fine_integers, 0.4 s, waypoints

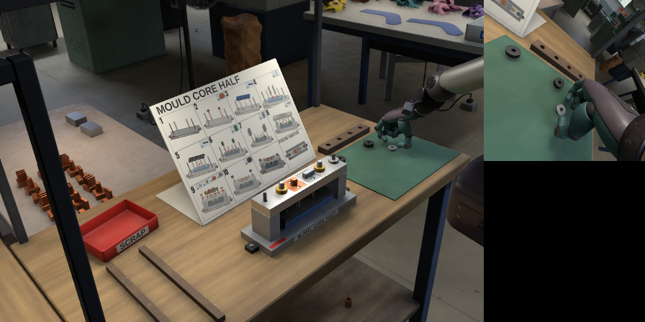R 662 -289 13, 0 0 -100, 99 16 0, 21, tips 17 22 106, 17 72 108, 6 43 74, -10 40 66, -21 39 60. Base. Camera -212 664 702, 76 -41 -50, -50 -87 -6
66216,-28912,1270,-20298,-23936,-48,2086,1666,2164,10616,1676,7162,10782,608,4339,7444,-973,4037,6615,-2114,3885,5977,0,0,0

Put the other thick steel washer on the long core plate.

66279,-29014,-440,-20303,-23938,-47,2100,1670,2157,10616,1675,7151,10780,611,4319,7379,-977,4050,6559,-2090,3877,5977,11,-17,1
